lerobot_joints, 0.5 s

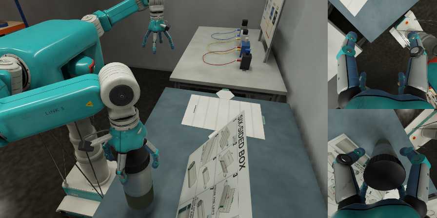R joints 79 77 -63 90 99 -97 -58, 487 -404 1038, 0 0 -100, 0 100 0, 98, tips 0 -55 123, 56 0 123, 0 56 123, -56 0 123. L joints 96 70 -67 112 -69 98 -25, 402 244 1096, 0 0 -100, 0 -100 0, 126, tips 0 73 123, 73 0 123, 0 -73 123, -73 0 123. Torso joints 428. Base. Camera 634 -687 1430, -18 78 -60, 98 20 -2
{"right_j1.pos": 79.1, "right_j2.pos": 76.8, "right_j3.pos": -63.0, "right_j4.pos": 90.0, "right_j5.pos": 98.6, "right_j6.pos": -97.3, "right_j7.pos": -58.5, "right_grip.pos": 78, "right_thumb_x.pos": 0.0, "right_thumb_y.pos": -55.3, "right_thumb_z.pos": 122.7, "right_index_x.pos": 55.9, "right_index_y.pos": 0.0, "right_index_z.pos": 122.9, "right_middle_x.pos": 0.0, "right_middle_y.pos": 56.2, "right_middle_z.pos": 122.8, "right_ring_x.pos": -56.0, "right_ring_y.pos": 0.0, "right_ring_z.pos": 122.9, "left_j1.pos": 95.8, "left_j2.pos": 70.3, "left_j3.pos": -66.9, "left_j4.pos": 112.1, "left_j5.pos": -69.0, "left_j6.pos": 97.8, "left_j7.pos": -25.1, "left_grip.pos": 100, "left_thumb_x.pos": 0.0, "left_thumb_y.pos": 72.7, "left_thumb_z.pos": 123.1, "left_index_x.pos": 72.8, "left_index_y.pos": 0.0, "left_index_z.pos": 123.1, "left_middle_x.pos": 0.0, "left_middle_y.pos": -72.8, "left_middle_z.pos": 123.1, "left_ring_x.pos": -72.8, "left_ring_y.pos": 0.0, "left_ring_z.pos": 123.1, "t1.pos": 428.3, "forward.pos": 0.0, "left.pos": 0.0, "turn_left.pos": 0.0}

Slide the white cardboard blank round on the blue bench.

{"right_j1.pos": 89.9, "right_j2.pos": 75.9, "right_j3.pos": -63.2, "right_j4.pos": 83.2, "right_j5.pos": 102.2, "right_j6.pos": -107.0, "right_j7.pos": -60.2, "right_grip.pos": 78, "right_thumb_x.pos": 0.0, "right_thumb_y.pos": -55.9, "right_thumb_z.pos": 122.6, "right_index_x.pos": 55.9, "right_index_y.pos": 0.0, "right_index_z.pos": 122.9, "right_middle_x.pos": 0.0, "right_middle_y.pos": 56.2, "right_middle_z.pos": 122.9, "right_ring_x.pos": -56.0, "right_ring_y.pos": 0.0, "right_ring_z.pos": 122.9, "left_j1.pos": 95.9, "left_j2.pos": 70.3, "left_j3.pos": -66.9, "left_j4.pos": 112.1, "left_j5.pos": -68.9, "left_j6.pos": 97.9, "left_j7.pos": -25.1, "left_grip.pos": 100, "left_thumb_x.pos": 0.0, "left_thumb_y.pos": 72.7, "left_thumb_z.pos": 123.1, "left_index_x.pos": 72.8, "left_index_y.pos": 0.0, "left_index_z.pos": 123.1, "left_middle_x.pos": 0.0, "left_middle_y.pos": -72.8, "left_middle_z.pos": 123.1, "left_ring_x.pos": -72.8, "left_ring_y.pos": 0.0, "left_ring_z.pos": 123.1, "t1.pos": 427.7, "forward.pos": 0.0, "left.pos": 0.0, "turn_left.pos": 0.0}
